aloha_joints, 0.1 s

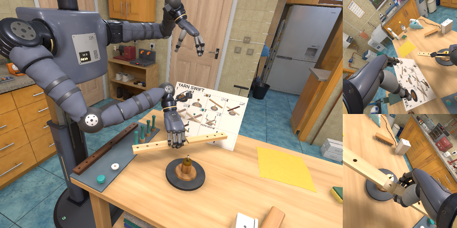R joints 41 -3 -54 80 -7 -107 90, 562 0 153, 3 3 -100, 72 -69 0, 30, tips 16 24 124, 21 69 125, 4 69 125, -12 68 122, -28 65 109. L joints 89 64 -57 122 76 -97 53, 479 263 478, 0 0 -100, -100 0 0, 96, tips 15 12 123, 21 -106 124, 4 -106 125, -13 -107 122, -28 -104 102. Torso joints 884. Base. Camera 752 -606 648, -31 81 -50, 91 40 8
[1.560, 1.109, -1.000, 2.137, 1.319, -1.690, 0.931, 1.00, 0.015, 0.012, 0.123, 0.021, -0.106, 0.124, 0.004, -0.106, 0.125, -0.013, -0.107, 0.122, -0.028, -0.104, 0.102, 0.715, -0.051, -0.941, 1.390, -0.120, -1.867, 1.574, 0.31, 0.016, 0.024, 0.124, 0.021, 0.069, 0.125, 0.004, 0.069, 0.125, -0.012, 0.068, 0.122, -0.028, 0.065, 0.109, 0.884, 0.000, 0.000, 0.000]

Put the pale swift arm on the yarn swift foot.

[1.560, 1.110, -1.000, 2.137, 1.321, -1.690, 0.931, 1.00, 0.015, 0.012, 0.123, 0.021, -0.106, 0.124, 0.004, -0.106, 0.125, -0.013, -0.107, 0.122, -0.028, -0.104, 0.102, 0.738, -0.044, -0.959, 1.371, -0.089, -1.855, 1.605, 0.16, 0.015, 0.051, 0.115, 0.020, 0.052, 0.120, 0.004, 0.062, 0.123, -0.012, 0.063, 0.120, -0.028, 0.066, 0.109, 0.884, 0.000, 0.000, 0.000]
